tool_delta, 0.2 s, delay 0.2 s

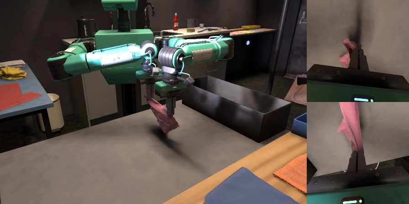R -20 381 945, 0 100 2, -89 1 -45, 2. L 59 379 782, -1 100 0, -89 -1 -45, 2. Base. Camera 534, -1 40 92, 100 2 0

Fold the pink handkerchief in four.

R505539438500500492499 L503527438500500492499 B500500500
